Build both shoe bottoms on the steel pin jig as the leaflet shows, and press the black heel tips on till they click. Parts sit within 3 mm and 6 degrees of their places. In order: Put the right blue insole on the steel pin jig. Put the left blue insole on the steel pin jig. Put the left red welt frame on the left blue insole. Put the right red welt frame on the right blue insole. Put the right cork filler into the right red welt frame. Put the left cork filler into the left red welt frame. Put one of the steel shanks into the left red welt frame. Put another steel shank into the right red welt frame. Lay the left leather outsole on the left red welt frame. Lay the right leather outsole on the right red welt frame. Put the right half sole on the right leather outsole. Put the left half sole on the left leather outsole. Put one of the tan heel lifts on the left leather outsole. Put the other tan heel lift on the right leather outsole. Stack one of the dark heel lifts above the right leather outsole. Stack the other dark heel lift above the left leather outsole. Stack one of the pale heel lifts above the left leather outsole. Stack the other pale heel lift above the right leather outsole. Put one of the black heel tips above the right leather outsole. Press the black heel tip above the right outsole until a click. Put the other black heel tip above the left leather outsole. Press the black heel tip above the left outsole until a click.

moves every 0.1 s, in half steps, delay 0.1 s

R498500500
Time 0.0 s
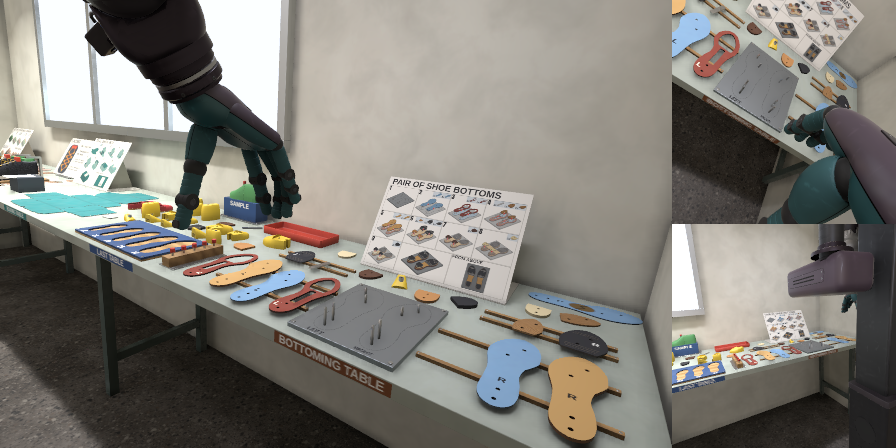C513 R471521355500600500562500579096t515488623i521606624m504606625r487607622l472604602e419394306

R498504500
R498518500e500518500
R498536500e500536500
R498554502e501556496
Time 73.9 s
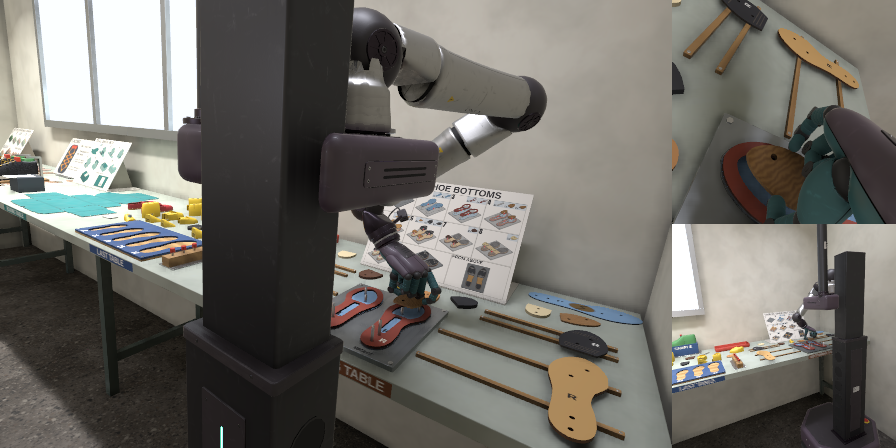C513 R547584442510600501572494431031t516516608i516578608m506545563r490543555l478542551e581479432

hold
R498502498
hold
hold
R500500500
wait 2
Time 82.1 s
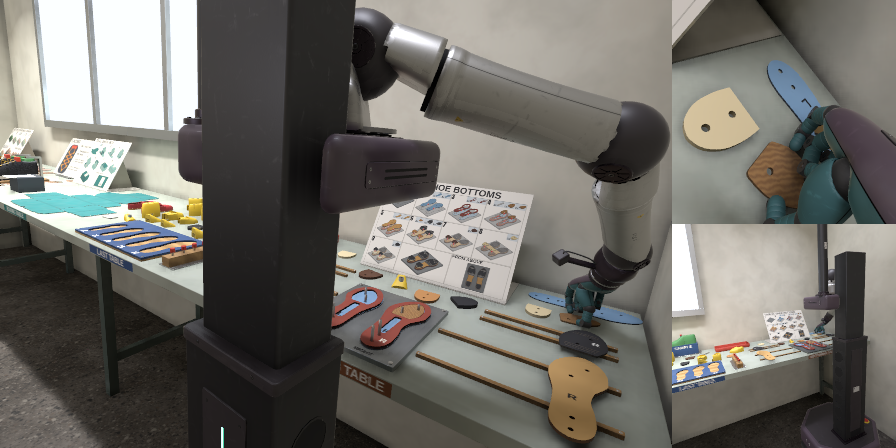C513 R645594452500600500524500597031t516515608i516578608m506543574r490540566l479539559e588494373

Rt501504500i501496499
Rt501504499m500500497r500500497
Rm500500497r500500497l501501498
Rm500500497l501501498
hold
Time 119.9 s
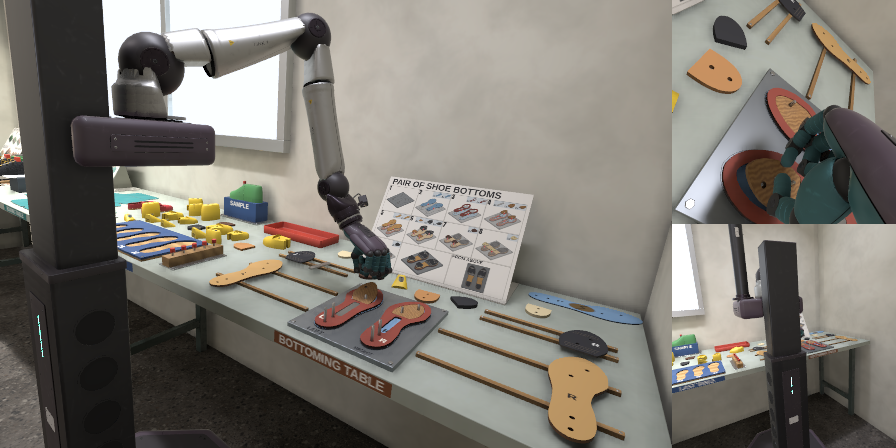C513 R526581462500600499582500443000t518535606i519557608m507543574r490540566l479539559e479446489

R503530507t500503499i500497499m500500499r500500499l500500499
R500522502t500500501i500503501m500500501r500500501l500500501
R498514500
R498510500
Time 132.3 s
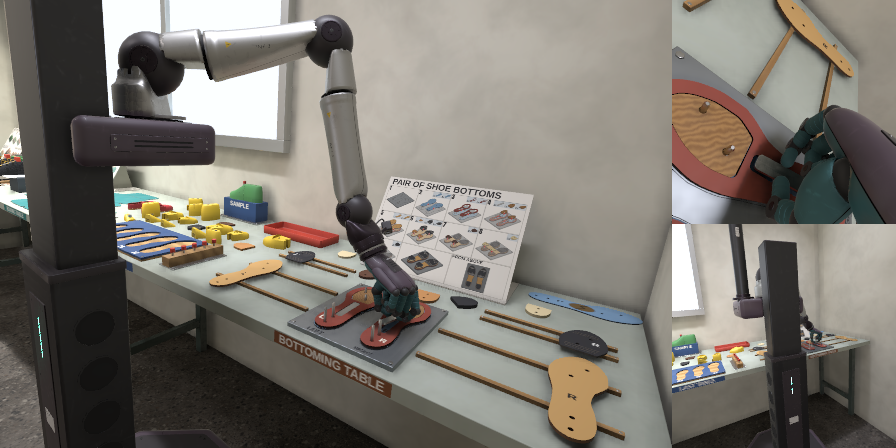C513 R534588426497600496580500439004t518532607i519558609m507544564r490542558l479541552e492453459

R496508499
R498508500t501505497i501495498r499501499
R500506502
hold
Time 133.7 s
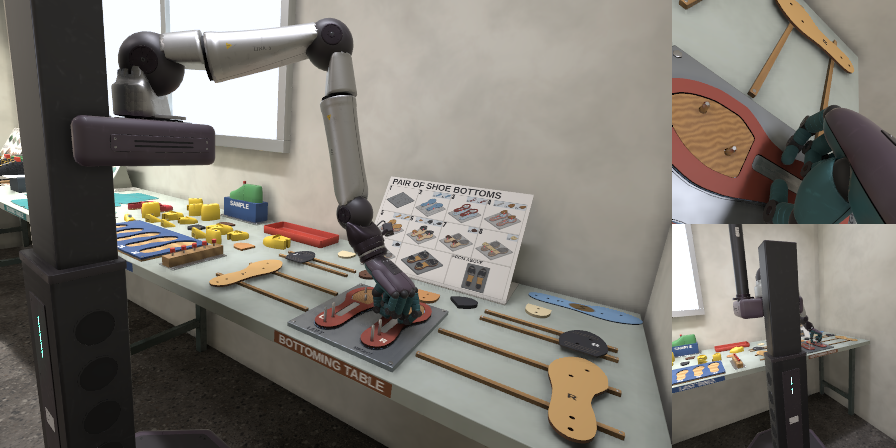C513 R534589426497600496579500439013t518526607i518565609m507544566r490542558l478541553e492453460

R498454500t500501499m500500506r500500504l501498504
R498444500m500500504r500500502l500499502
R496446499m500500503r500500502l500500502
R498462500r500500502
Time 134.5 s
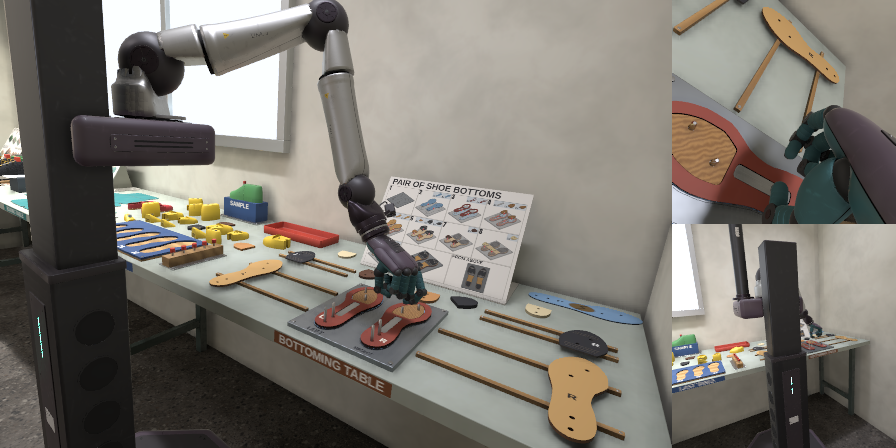C513 R535578426497600496579500439014t518527606i518567608m507544574r490542565l479540559e489443462

Rr500499501
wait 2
Rt500498504i499504506m499500505r500499501
Rt500488514i499515515m499503521r500497512l501499504
Rt500474517i501529516m498523542r498512541l501501526
Rt500468513i503532509m498555545r497542554l497524546
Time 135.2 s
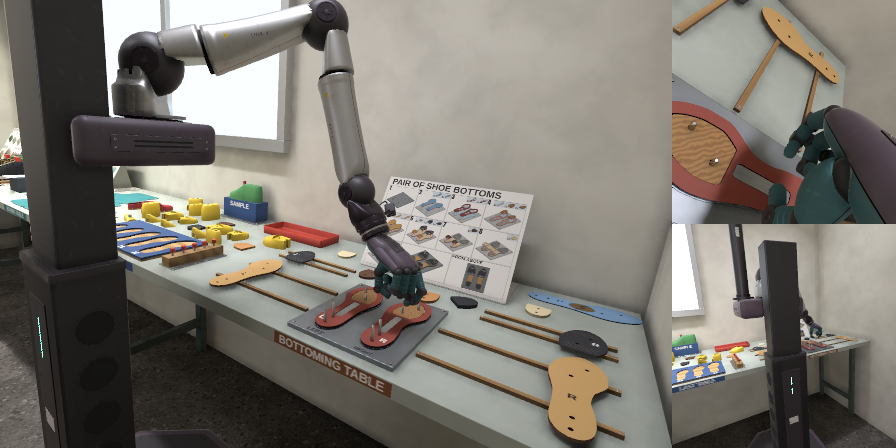C513 R535578426497600496579500439026t518520616i516578620m506544588r490538573l479538563e489444462

Rt498474504i504521502m499553529r497565540l493560538
Ri503508499m500538509r500548517l490562516
Rt498494498i502502499m500517499r501524501l496541497
Rm500508499r500512498l500513495
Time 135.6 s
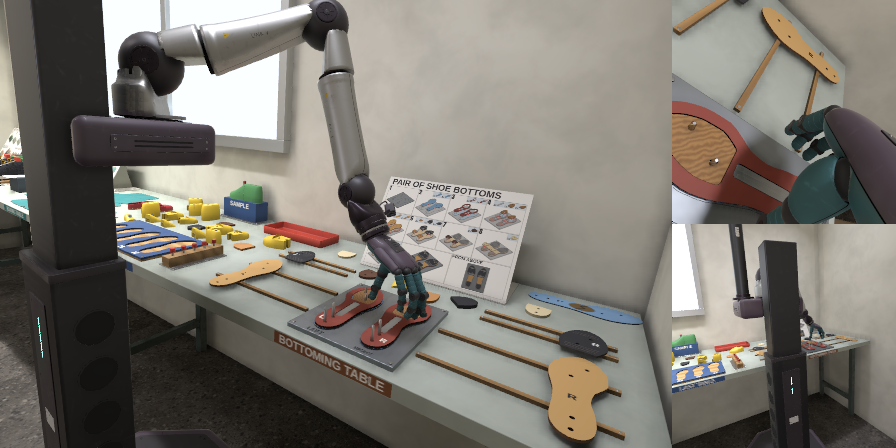C513 R535578426497600496579500439096t516490624i520603625m504601626r488597624l471595606e489444462

Rl502504498
Rl501503498
Rl500502499
hold
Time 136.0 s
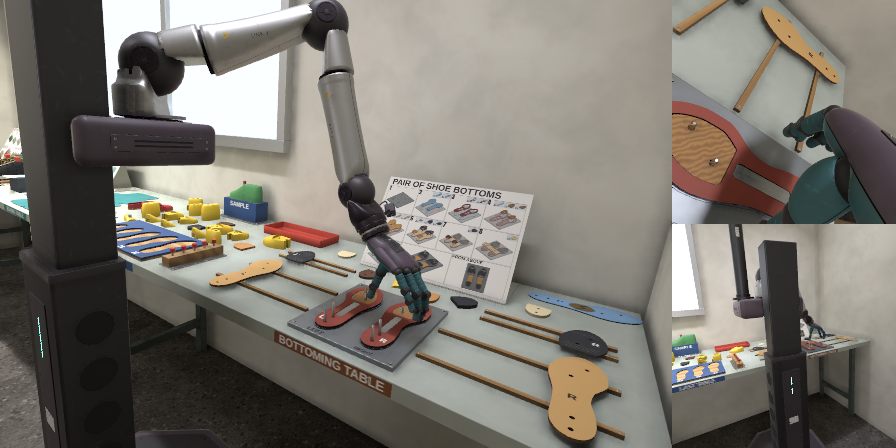C513 R535578426497600496579500439096t515488623i521602625m504606625r487607622l472603603e489443462

hold
R484486509e495482497
R463468523t500504501i500501500m500497500r500498500l500498501
R436464544t500516502i500491500m500488500r500488500l500490505
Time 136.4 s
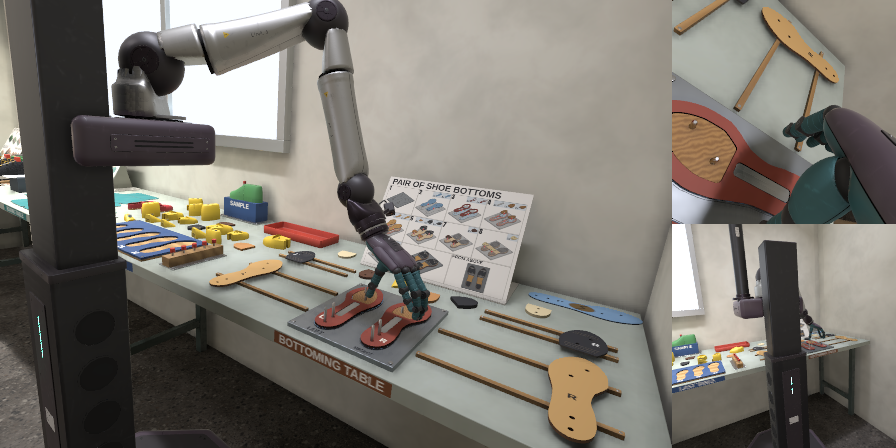C513 R532576427497600496579500439096t515488623i521602626m504606625r487606622l472602604e488441462

R410476561500498498500m500488500l500490505
R395490574502498498500t500507500i500490499m500488500r500489500l500495502
R388498577t500503499i500498499m500495500l500498501
R388498579502498498500t500501500m500499500r500496500
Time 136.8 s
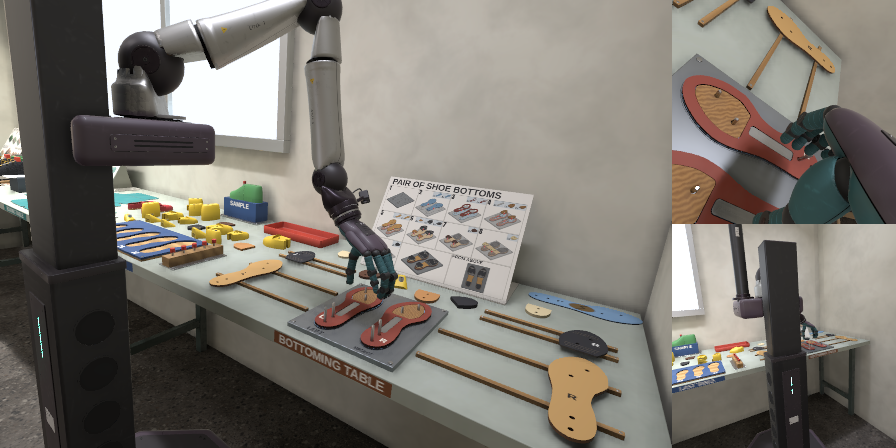C513 R516573439498600497580500439075t516502624i521591625m504591625r487593622l472593608e484435466

R386500576t500509500i500497500m500498500
R386498576502498500500t500502500i500498500r500498500
R388500577502498500500e483504552
R388500577502498500500e480510555
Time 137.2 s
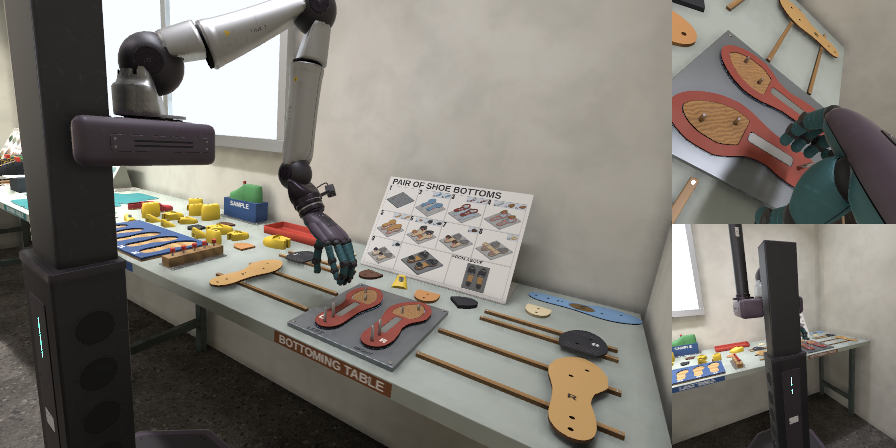C513 R497573453499600498580500440069t515506624i521589625m504590625r487590622l472592608e481434475

R388500577e476516565
R388500577502498498500e475518570
R388500577502496498500e470522575
R388500577e466526577
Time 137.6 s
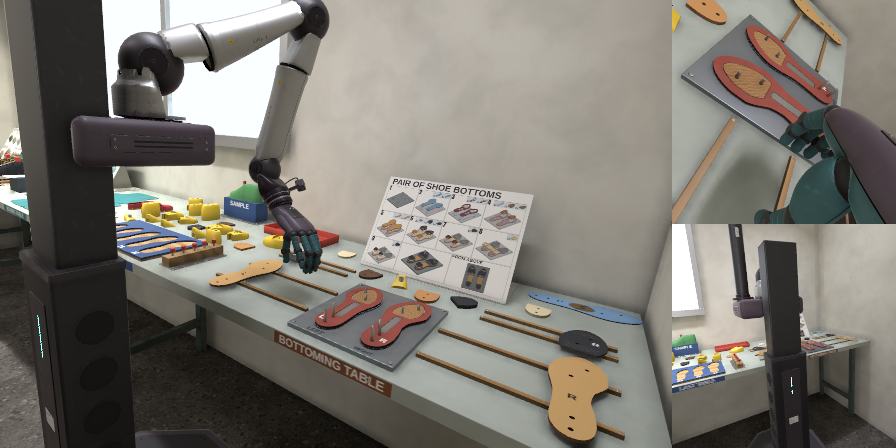C513 R478573466500600499581500441070t515505624i521589625m504590625r487590622l472592608e477437486

R388500577
R386500576502498500500
R388502575
R405522562502498500500
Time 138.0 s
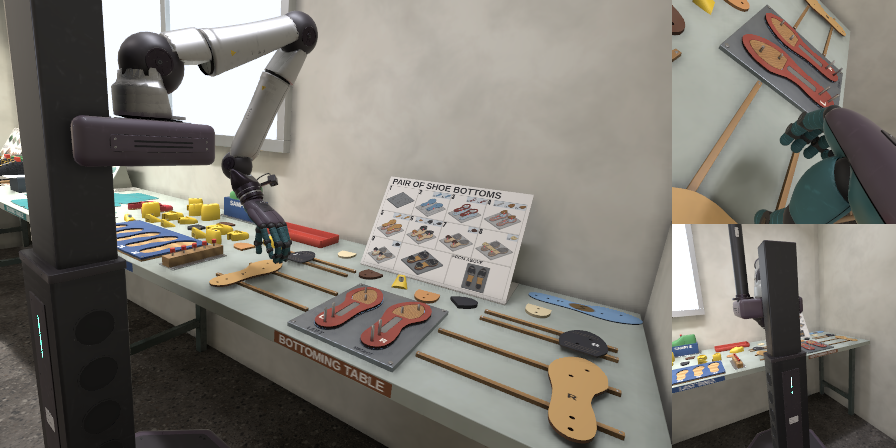C513 R458573480500600499582500442070t515505624i521589625m504590625r487590622l472592608e469442500

R433548545
R462552525
R483534511
hold
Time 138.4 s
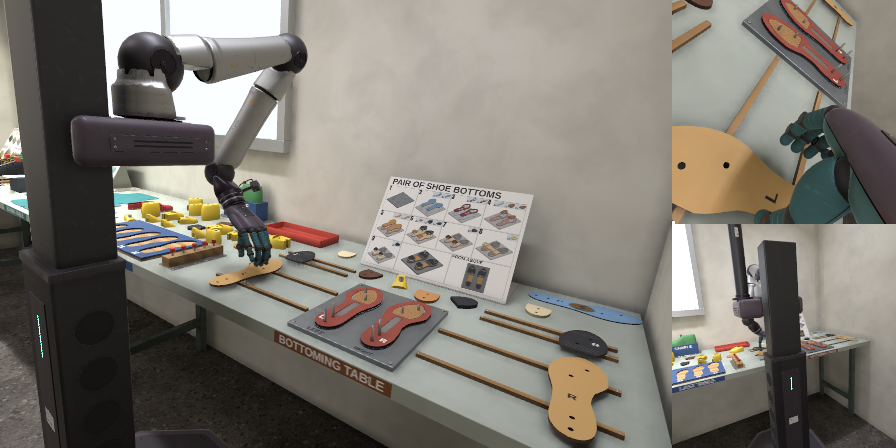C513 R449580486500600500582500443070t515505624i521589625m504590625r487590622l472592608e465452509

hold
R500500498
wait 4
R503500496
hold
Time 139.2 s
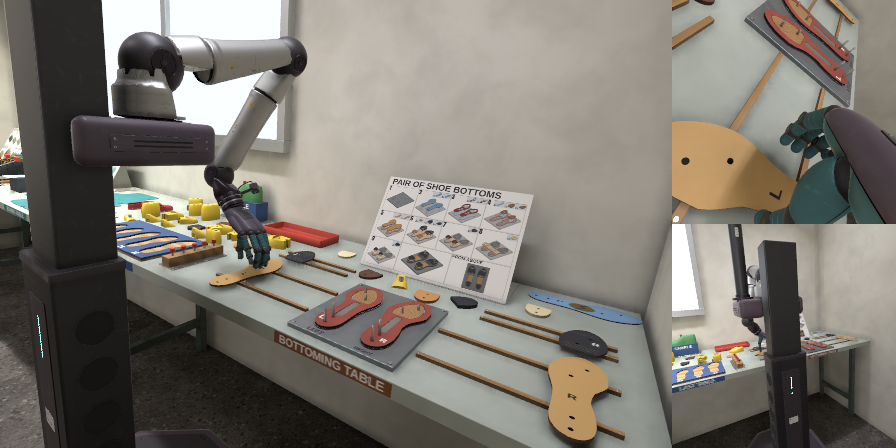C513 R449581486500600500582500443070t515505624i521589625m504590625r487590622l472592608e465452509

hold
R501500496
hold
hold
R496516499
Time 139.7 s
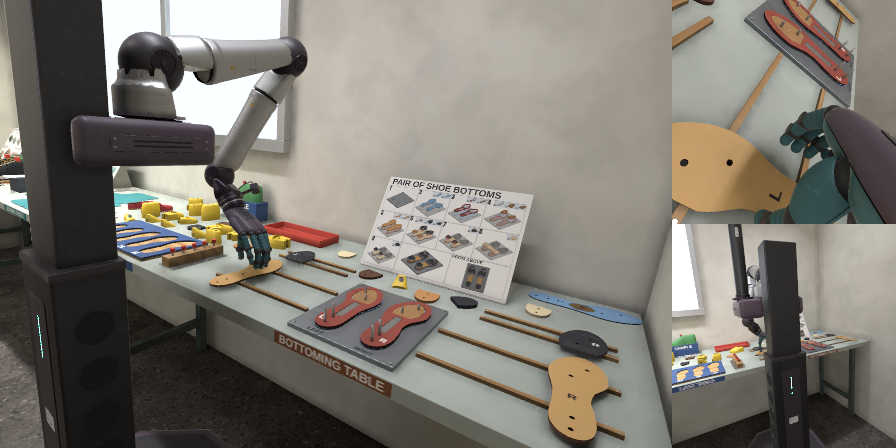C513 R449581486500600500582500443070t515505624i521589625m504590625r487590622l472592608e465452509

R492534500
R494542501
R496538499e500544508
R498528500e504532503
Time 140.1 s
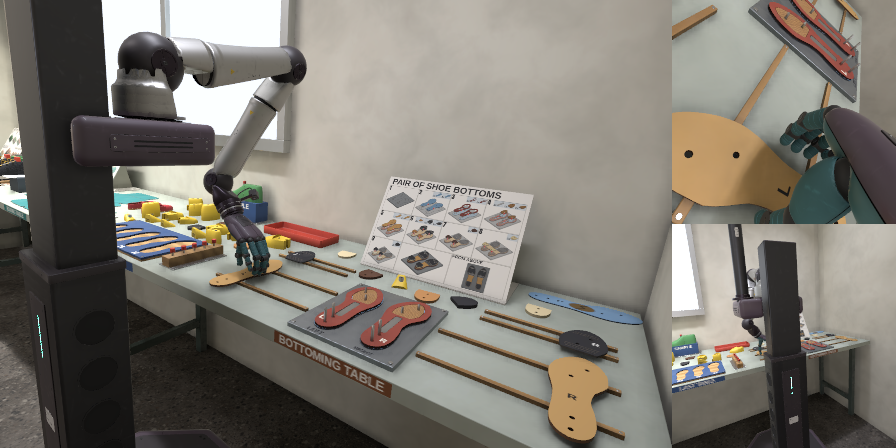C513 R449587486500600500582500443070t515505624i521589625m504590625r487590622l472592608e464459511

R498520498
R500512498
hold
hold
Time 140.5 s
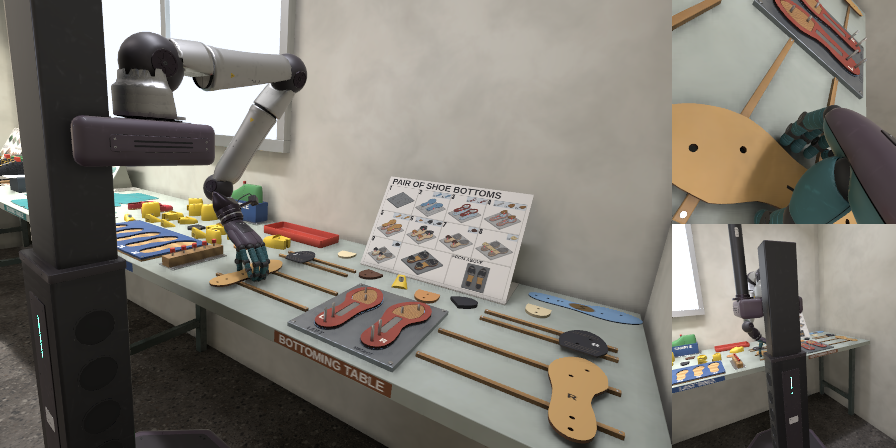C513 R449590486500600500582500443070t515505624i521589625m504590625r487590622l472592608e465462511

hold
Rt500506500i500494500m500495500r500495500l500495501
hold
Rt500506500i500494500m500495500r500495500l500494501
Rt500505500i500495500m500495500r500495500l500495500
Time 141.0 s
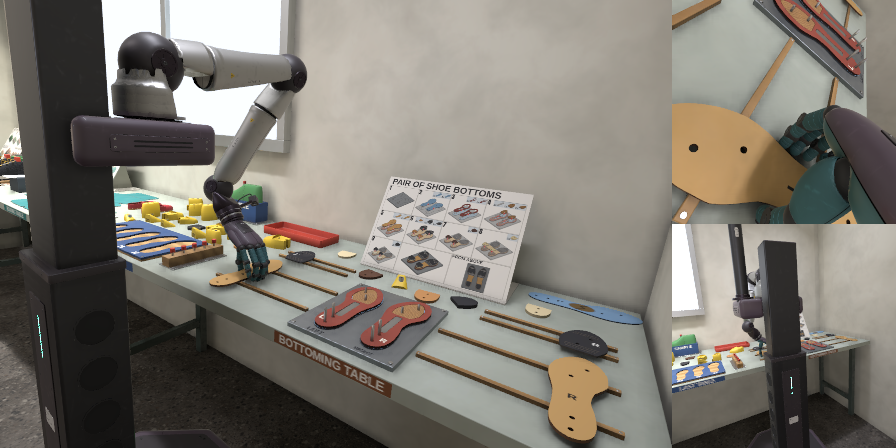C513 R449590486500600500582500443059t515510624i521583625m504585625r487585622l472587609e465462511

Rt500504500i500495500m500495500r500495500l500495500
Rt500499500i500495500m500495500r500495500l500496500
Ri500501500m500495500r500495500l500496500
Ri500501500m500495500r500495500l500496500
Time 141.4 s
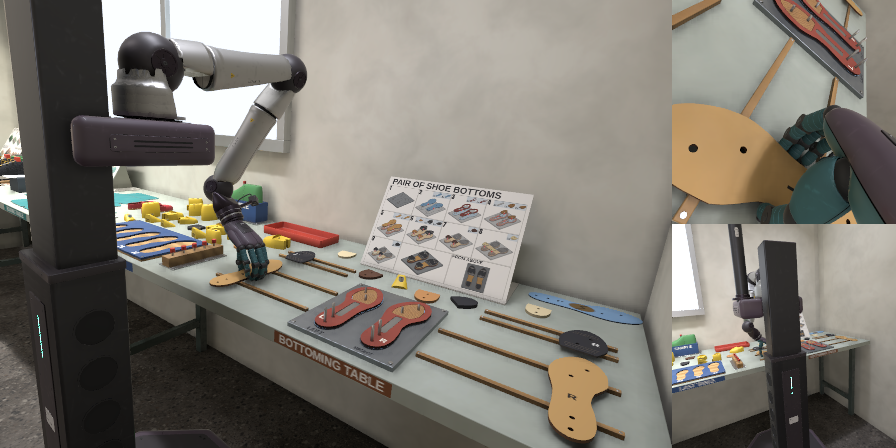C513 R449590486500600500582500443055t515510624i521581625m504579625r487579622l472581609e465462511

Rm500495500r500495500l500496500
Rt500502500i500499500m499500500l500497500
Rt500508500i500497500m500500499
Rt500513499i500494500m500499499
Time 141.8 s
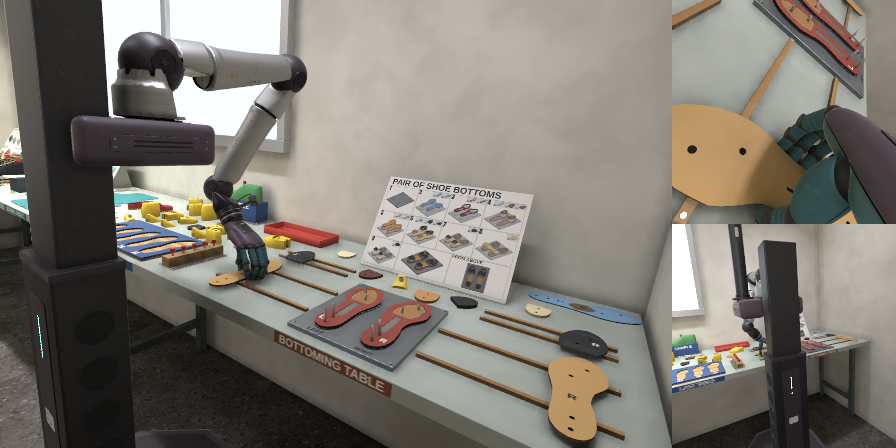C513 R449590486500600500582500443054t515510624i521581625m504577625r487575622l472576609e465462511

Rt500515499i500493500m500497499r500498499
Rt500513499m500496499r500497499
Rt500514499i500492499m500494499l500498500
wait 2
R498482498m500496500
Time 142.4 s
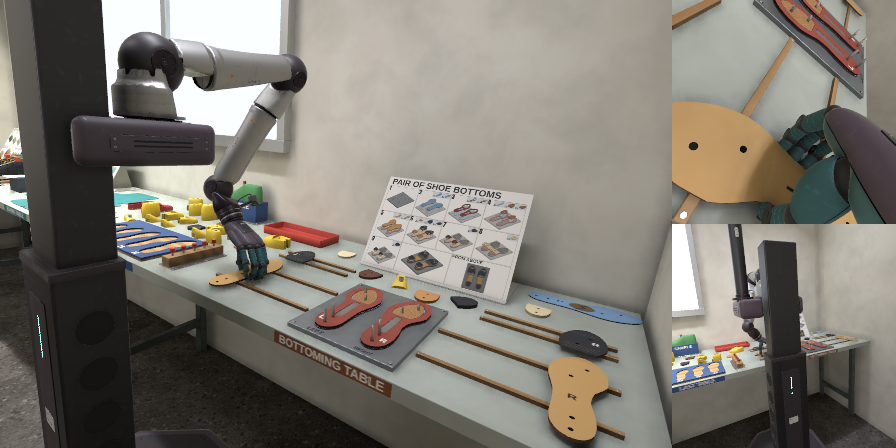C513 R449590486500600500582500443051t515512624i521580625m504576625r487575621l472575609e465462511

R500460498
R505428495
R517408487
R546420467500498498500
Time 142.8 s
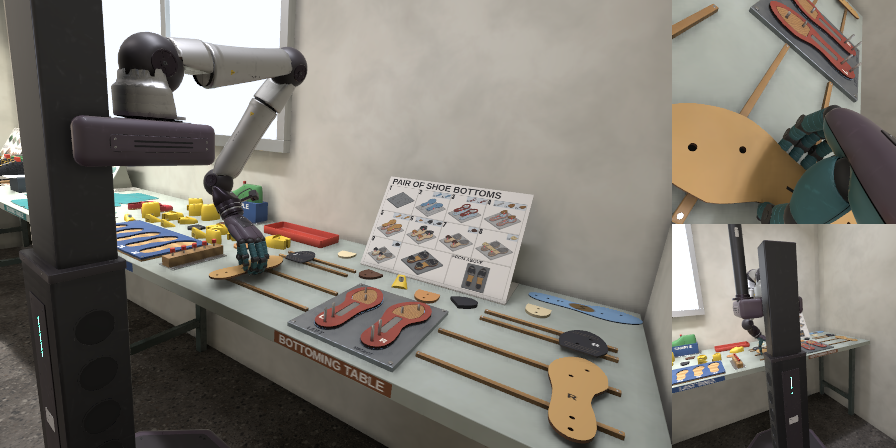C513 R449582486500600500582500443052t515512624i521580625m504576626r487575621l472574609e465451508

R579446445e537428432
R605476430502498498500
R614490424
R615496420502498498500
